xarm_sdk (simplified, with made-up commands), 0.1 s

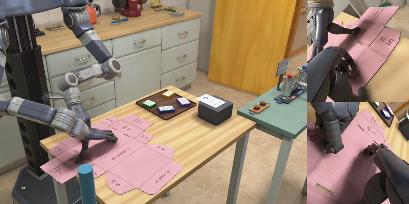R 552 -144 -4, 7 2 -100, 0 100 2, 96, tips 15 -37 105, 21 129 107, 4 132 107, -13 131 105, -30 124 85. L 427 -123 0, 10 -5 -99, -91 39 -11, 29, tips 18 -15 107, 16 -75 108, 6 -44 75, -10 -40 66, -21 -39 59. Base. Camera 1305 -756 741, -53 70 -48, 79 61 1
right.set_servo_cartesian([552.3, -143.6, -3.7, 178.9, 3.8, -179.9])
right.set_gripper_position(850)
right.move_thumb(15.4, -37.3, 104.9)
right.move_index(20.9, 129.2, 107.3)
right.move_middle(3.6, 131.6, 107.5)
right.move_ring(-12.7, 130.7, 104.7)
right.move_little(-30.2, 123.6, 85.2)
left.set_servo_cartesian([426.8, -123.3, 0.2, -173.6, -0.6, -113.2])
left.set_gripper_position(261)
left.move_thumb(17.9, -14.9, 107.4)
left.move_index(16.3, -74.7, 107.7)
left.move_middle(6.0, -43.9, 74.6)
left.move_ring(-9.9, -40.2, 66.3)
left.move_little(-21.2, -39.4, 59.2)
base.move(0.0, 0.0, 0.0)

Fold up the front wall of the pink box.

right.set_servo_cartesian([548.9, -144.7, -15.5, 179.9, 2.9, -179.7])
right.move_thumb(20.4, -32.4, 107.9)
right.move_index(21.1, 128.8, 107.7)
right.move_middle(7.2, 119.1, 114.0)
right.move_ring(-12.6, 130.6, 104.7)
right.move_little(-30.8, 124.8, 83.1)
left.set_servo_cartesian([439.4, -122.4, 1.9, -173.2, -0.4, -112.9])
left.set_gripper_position(134)
left.move_thumb(15.9, -19.0, 106.5)
left.move_index(16.1, -74.9, 107.7)
left.move_middle(6.0, -43.9, 74.7)
left.move_ring(-10.2, -40.3, 66.7)
left.move_little(-21.0, -39.5, 59.1)
base.move(-0.1, 0.0, 0.0)
